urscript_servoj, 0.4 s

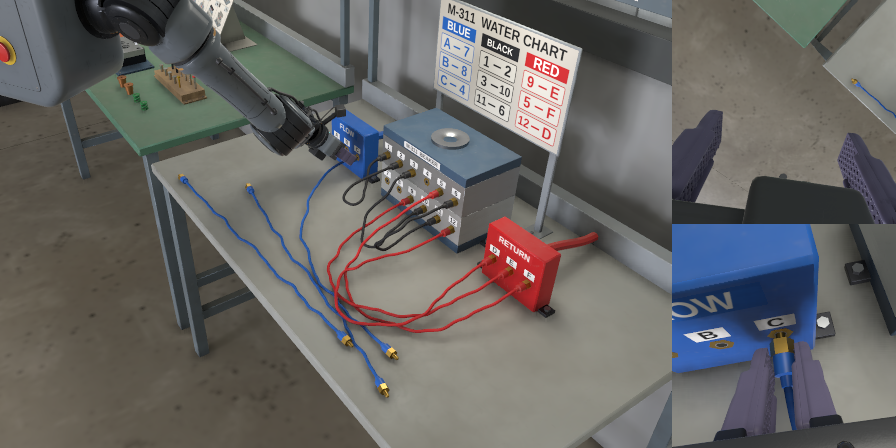R joints 30 26 -57 61 10 -52 -103, 629 -312 853, 60 -36 -71, -52 -86 0, 18. L joints 143 -3 132 72 78 61 -144, 534 396 1439, 0 0 -100, 0 -100 0, 94. Torso joints 589. Base. Camera -763 -975 1771, 72 36 -59, 44 -90 -1
servoj([0.5187, 0.4545, -0.9993, 1.0731, 0.1702, -0.9076, -1.8053]) # right
rq_move(206) # right
servoj([2.4899, -0.0551, 2.3064, 1.2502, 1.3543, 1.0577, -2.5206]) # left
rq_move(0) # left
set_torso([0.589])
set_base([0.000, 0.000, 0.0000])

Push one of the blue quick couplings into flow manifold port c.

servoj([0.5576, 0.4419, -1.0053, 1.0039, 0.1743, -0.8614, -1.8069]) # right
rq_move(255) # right
servoj([2.4900, -0.0499, 2.3150, 1.2409, 1.3541, 1.0622, -2.5127]) # left
set_base([0.000, 0.000, 0.0001])
